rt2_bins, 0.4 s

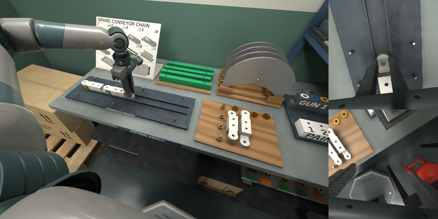R 420 -281 312, 7 -10 -99, -54 -84 4, 128. L 533 420 47, 0 0 -100, -99 -12 0, 24. Base. Head 26 48. Camera 125 35 511, 61 29 -74, 43 -90 0

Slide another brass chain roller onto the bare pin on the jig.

0 128 128 128 128 128 128 0 131 118 158 128 128 130 207 128 128 128 128 128
